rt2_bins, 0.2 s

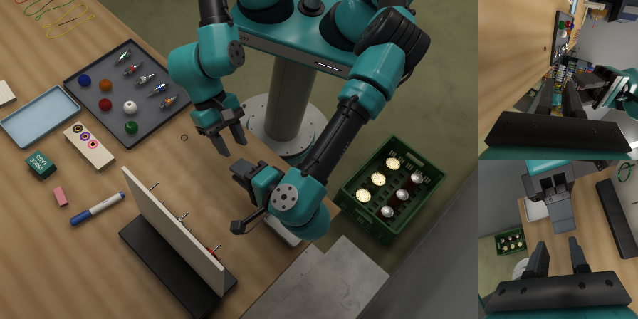R 674 2 167, 32 59 -74, 87 -49 -1, 36. L 711 40 137, -39 -86 -35, -14 -32 94, 19. Camera 1118 165 972, -45 -15 -88, -38 92 4

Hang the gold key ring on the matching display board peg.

0 130 140 126 133 123 138 158 124 138 138 102 139 126 255
